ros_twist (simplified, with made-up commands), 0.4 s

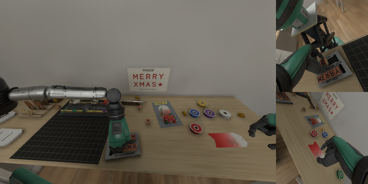R 423 -327 137, 1 0 -100, 70 71 0, 18, tips 15 24 124, 16 70 126, 6 44 74, -10 40 66, -22 39 60. L 292 175 65, 12 4 -99, 90 42 13, 12, tips 15 -27 125, 15 -63 126, 6 -45 63, -10 -42 56, -22 -41 51. Base. Head 17 29. Camera 139 27 471, 78 26 -57, 29 -96 -3

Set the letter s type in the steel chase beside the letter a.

right_twist: {linear: {x: 0.000, y: 0.000, z: 0.000}, angular: {x: 0.00, y: 0.00, z: 0.00}}
right_gripper: {position: 0.018}
right_thumb: {thumb_x: 0.000, thumb_y: 0.000, thumb_z: 0.000}
right_index: {index_x: 0.000, index_y: 0.000, index_z: 0.000}
right_middle: {middle_x: 0.000, middle_y: 0.000, middle_z: 0.000}
right_ring: {ring_x: 0.000, ring_y: 0.000, ring_z: 0.000}
right_little: {little_x: 0.000, little_y: 0.000, little_z: 0.000}
left_twist: {linear: {x: -0.004, y: 0.020, z: -0.010}, angular: {x: 0.00, y: 0.01, z: -0.01}}
left_gripper: {position: 0.000}
left_thumb: {thumb_x: 0.000, thumb_y: 0.000, thumb_z: 0.000}
left_index: {index_x: 0.000, index_y: 0.000, index_z: 0.000}
left_middle: {middle_x: 0.000, middle_y: 0.000, middle_z: 0.000}
left_ring: {ring_x: 0.000, ring_y: 0.000, ring_z: 0.000}
left_little: {little_x: 0.000, little_y: 0.000, little_z: 0.000}
cmd_vel: {linear: {x: 0.000, y: 0.000}, angular: {z: 0.000}}
head: {pan: 0.00, tilt: 0.00}
